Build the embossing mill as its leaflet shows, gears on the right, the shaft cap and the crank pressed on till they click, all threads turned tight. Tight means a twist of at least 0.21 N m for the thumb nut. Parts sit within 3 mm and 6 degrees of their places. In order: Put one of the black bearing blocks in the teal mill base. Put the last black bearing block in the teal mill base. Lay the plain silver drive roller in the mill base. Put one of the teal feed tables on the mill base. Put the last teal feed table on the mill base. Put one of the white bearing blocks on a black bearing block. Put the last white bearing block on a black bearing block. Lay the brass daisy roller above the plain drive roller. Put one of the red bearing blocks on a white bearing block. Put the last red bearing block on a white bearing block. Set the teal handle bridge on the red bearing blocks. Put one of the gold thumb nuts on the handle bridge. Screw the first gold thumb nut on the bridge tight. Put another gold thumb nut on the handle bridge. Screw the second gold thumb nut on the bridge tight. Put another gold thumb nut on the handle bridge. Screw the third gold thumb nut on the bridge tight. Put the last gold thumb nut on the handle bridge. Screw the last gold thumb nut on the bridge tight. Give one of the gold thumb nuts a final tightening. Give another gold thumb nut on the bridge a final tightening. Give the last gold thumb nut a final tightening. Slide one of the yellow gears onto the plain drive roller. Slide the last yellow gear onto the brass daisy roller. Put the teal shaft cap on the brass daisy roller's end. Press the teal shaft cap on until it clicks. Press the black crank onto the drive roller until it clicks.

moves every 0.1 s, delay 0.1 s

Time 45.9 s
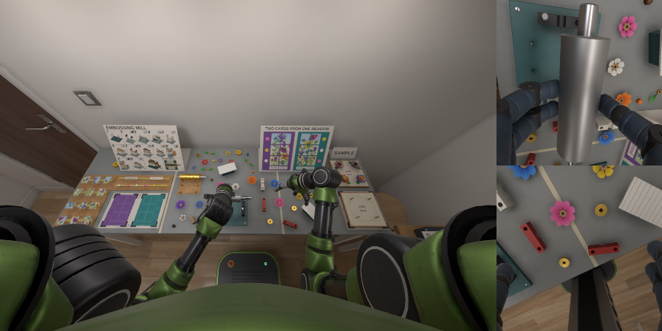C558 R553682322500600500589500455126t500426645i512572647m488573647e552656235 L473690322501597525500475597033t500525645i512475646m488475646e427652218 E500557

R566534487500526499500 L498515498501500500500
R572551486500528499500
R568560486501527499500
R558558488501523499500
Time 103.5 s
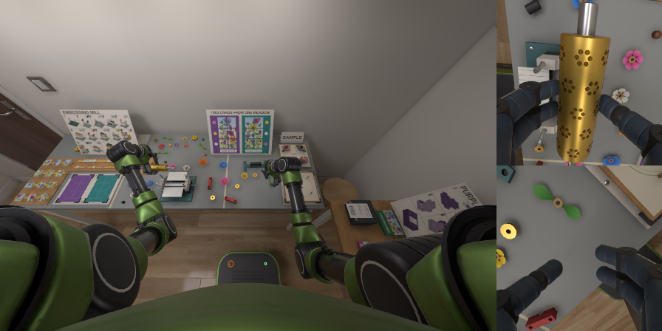C558 R528701353500600499571499430032t500475645i512524647m488524646e551656256 L375685364500600500501500600033t500525644i512475646m488475646e421648276 E500557

B484463500
B488471500
B491479500
B495488500
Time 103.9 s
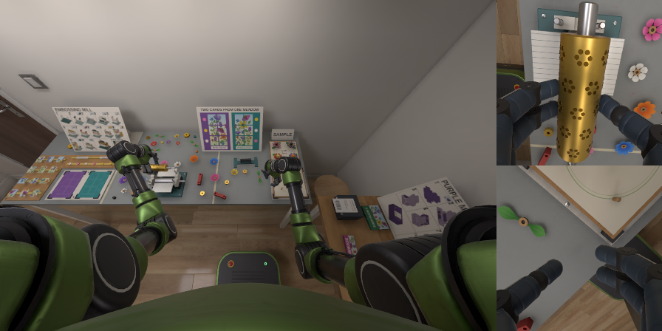C558 R528701354500600499571500430032t500475645i512524647m488524646e550656256 L375685365500600500501500600033t500525644i512475646m488475646e420648276 E500557

hold
hold
hold
hold
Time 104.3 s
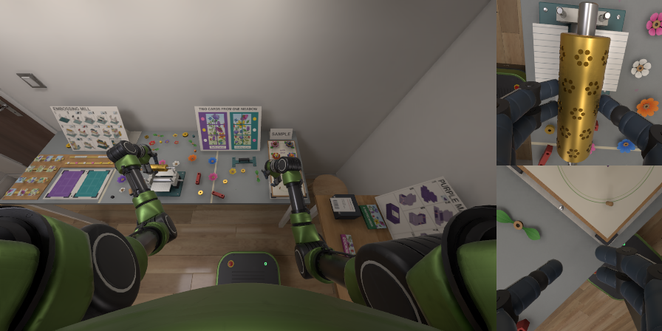C558 R529701353500600499571499430032t500475645i512524647m488524646e552655255 L376686364500600500501500600033t500525644i512475646m488475646e422648275 E500557

hold
hold
hold
hold
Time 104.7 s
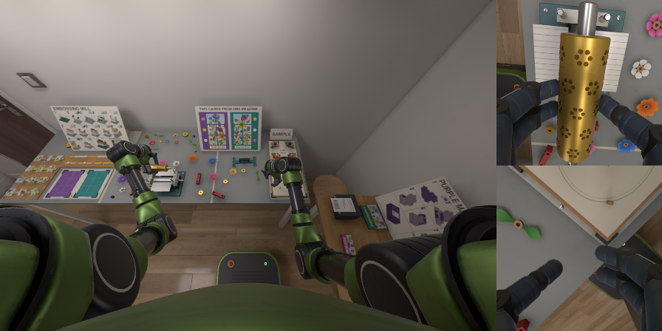C558 R528701353500600499571499430032t500475645i512524647m488524646e552656256 L375685364500600500501500600033t500525644i512475646m488475646e421648275 E500557

hold
L496506499
L493513499
L492520498
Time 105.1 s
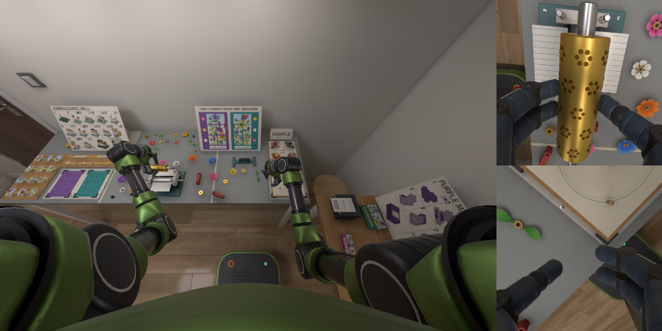C558 R528701353500600499571499430032t500475645i512524647m488524646e552656255 L375688364501600500501500600033t500525644i512475646m488475646e421648275 E500557

L493520499
L497514499
L499506499
L501500499
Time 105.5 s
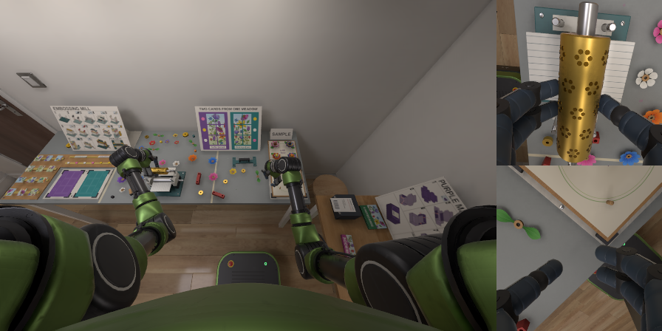C558 R529701353500600499571499430032t500475645i512524647m488524646e552656255 L372694364500600500501500600033t500525644i512475646m488475646e421648275 E500557

hold
hold
hold
L502501498500499500500
L502507498
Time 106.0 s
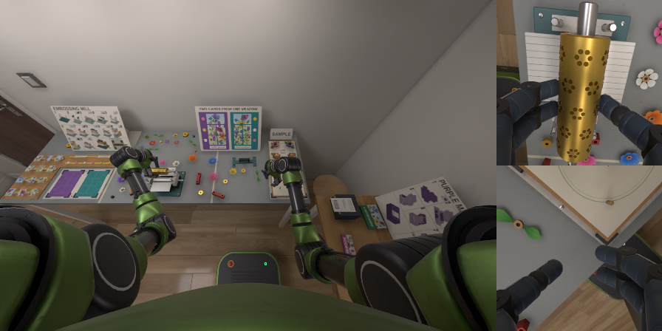C558 R528701353500600499571499430032t500475645i512524647m488524646e552656255 L372694364500600500501500600033t500525644i512475646m488475646e421648275 E500557

L503515498
L502520498
L502520499
L501515499
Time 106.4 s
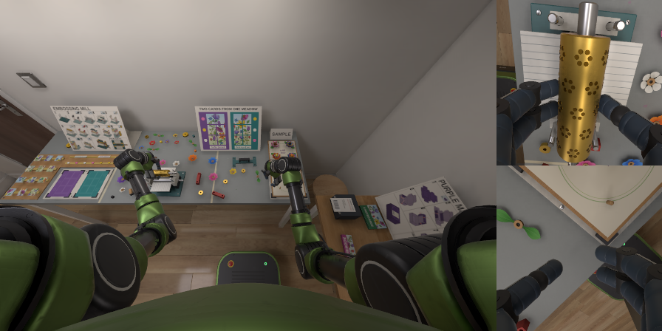C558 R528701353500600499571499430032t500475645i512524647m488524646e552656255 L373702364501600500500500600033t500525644i512475646m488475646e421648274 E500557

L501508499
hold
hold
hold
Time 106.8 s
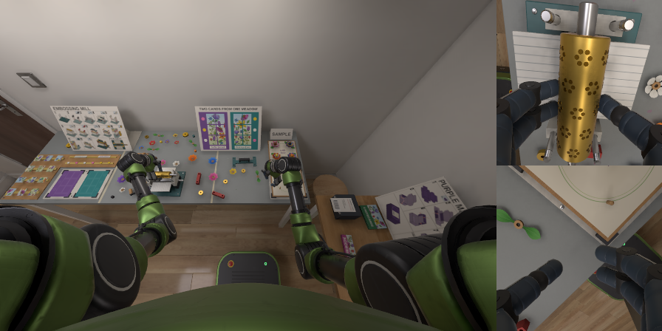C558 R528701353500600499571499430032t500475645i512524647m488524646e552656255 L373704364500600500500500600033t500525644i512475646m488475646e421648274 E500557

hold
L501500498
L501503498
L502505498
L501505499
L501506499
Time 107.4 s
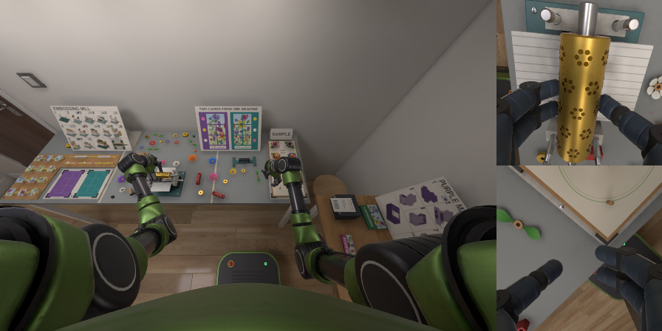C558 R528701353500600499571499430032t500475645i512524647m488524646e552656255 L373706364501600500500500600033t500525644i512475646m488475646e422648274 E500557

L501507499
L501507499
L501507499
L501505499
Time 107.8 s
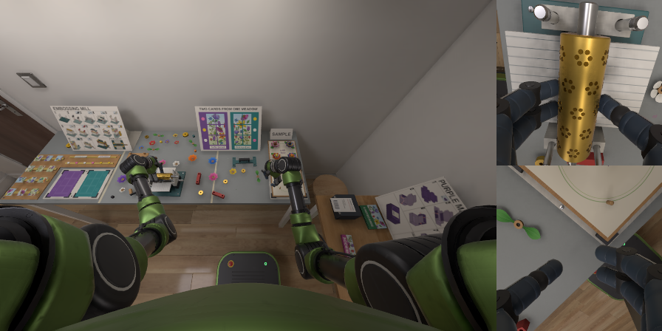C558 R528701353500600499571499430032t500475645i512524647m488524646e552656255 L373710364500600500500500600033t500525644i512475646m488475646e421648274 E500557

L501503499
hold
hold
hold
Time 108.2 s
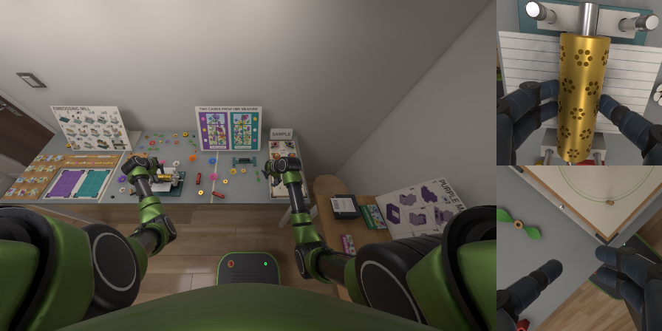C558 R528701353500600499571499430032t500475645i512524647m488524646e552656255 L373711364500600500500500600033t500525644i512475646m488475646e421648274 E500557

hold
L501498499t500488497i500512497m500511497
Lt500499500i500501500m500501500
Lt500501500i500499500m500499500
Lt500502500i500497500m500497500
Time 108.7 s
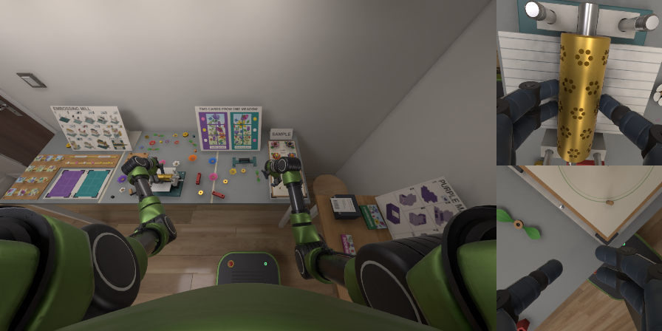C558 R528701353500600499571499430032t500475645i512524647m488524646e552656256 L373711364500600500500500600036t500526645i512474647m488474646e421648275 E500557

Lt500503500i500496500m500496500
Lt500505500i500495500m500495500
Lt500505500
hold
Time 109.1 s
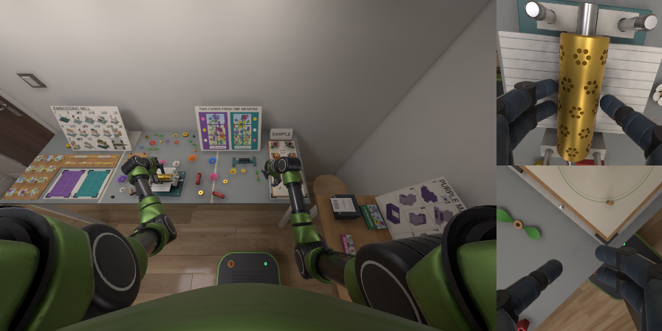C558 R528701353500600499571499430032t500475645i512524647m488524646e552656256 L373711364500600500500500600045t500531645i512469647m488469646e421648275 E500557

hold
Lt500501501
L501496499
L501490499
L502477499
L503462498
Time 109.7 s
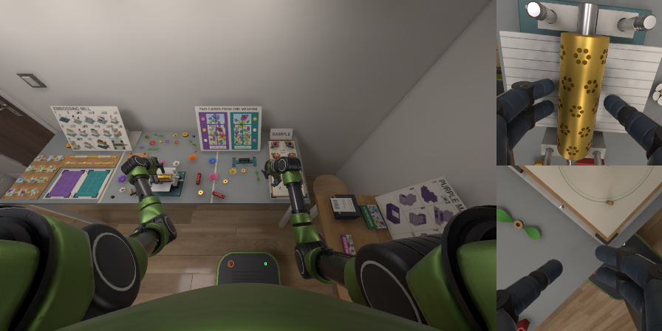C558 R528701353500600499571499430032t500475645i512524647m488524646e552656256 L373708364500600500500500600048t500533646i512468647m488468646e421648275 E500557

L510449496500501500500
L522443493500503501500
L541451489501506503500t500494500i500505500m500505500
L559469485501508504500
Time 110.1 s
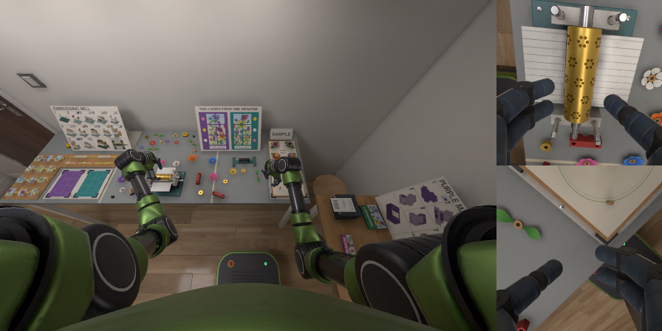C558 R528701353500600499571499430032t500475645i512524647m488524646e552656256 L379692363499600501503499600047t500532646i512469647m488469646e424650272 E500557

L574486482501510505500i500505500
L582495480501511506500t500497499
L585500479501512506500t500492498i500506499m500506499
L585503479501512506500t500500499i500501500m500501500
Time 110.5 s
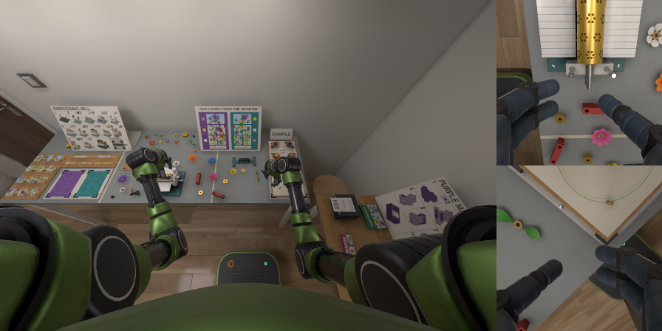C558 R528701353500600499571499430032t500475645i512524647m488524646e552656256 L400688358493600503513498599037t500527645i512473647m488473646e436655260 E500557

L585515479501512506500t500502500
L584532479501512506500t500504501
L581551480501511506500
L576565481501510506500
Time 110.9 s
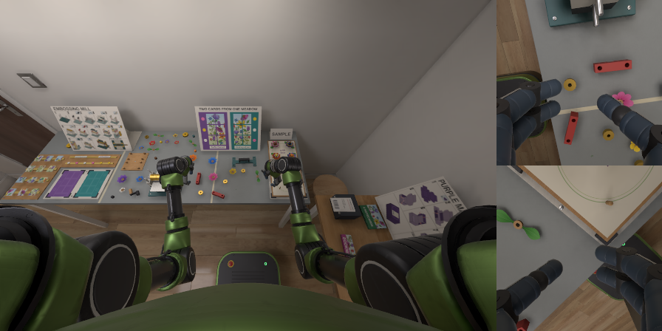C558 R528701353500600499571499430032t500475645i512524647m488524646e551656256 L427694351486599505526499596036t500527645i512475647m488474646e442656246 E500557

L563563484501509505500
L546551487501507503500
L528532492
hold
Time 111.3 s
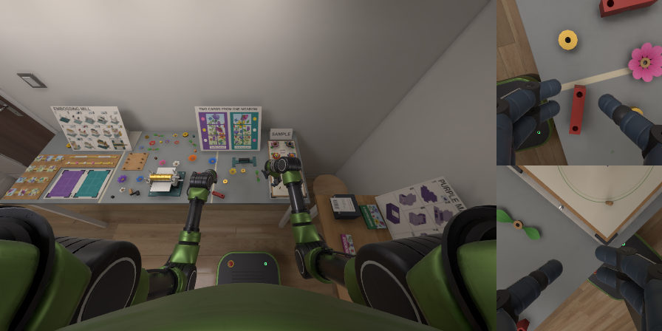C558 R528701353500600499571499430032t500475645i512524647m488524646e551656256 L447714347480598507535500594036t500527645i512474647m488474646e442656240 E500557

L505506498
hold
hold
hold
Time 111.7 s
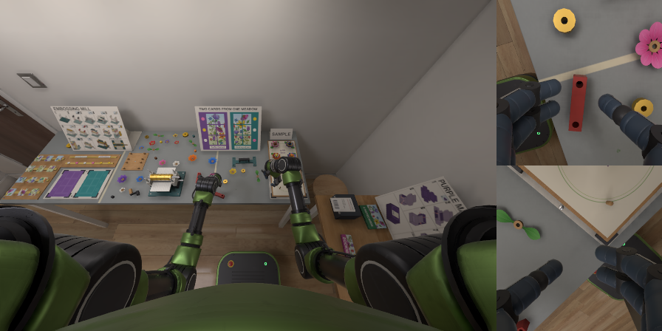C558 R528701353500600499571499430032t500475645i512524647m488524646e551656256 L449716346481598508536500593036t500527645i512474647m488474646e442656240 E500557

hold
hold
L499500499
hold
L499500499
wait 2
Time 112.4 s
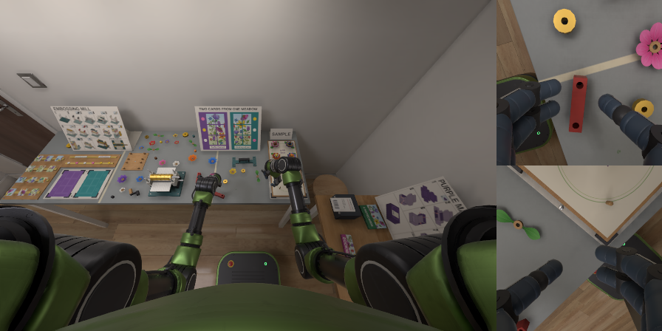C558 R528701353500600499571499430032t500475645i512524647m488524646e551656256 L449717346481598508536500593036t500527645i512474647m488474646e442656240 E500557

L499502500
L499506501500501501500
L499513501
L500519500
L500523499
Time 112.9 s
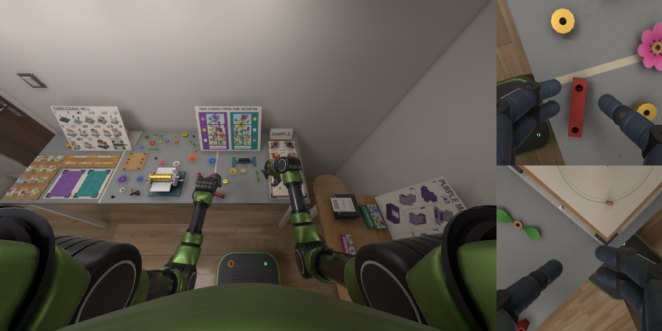C558 R528701353500600499571499430032t500475645i512524647m488524646e551656256 L448720347480598508537500593036t500527645i512474647m488474646e442656241 E500557

L500524499
L500520499
L500515499
hold
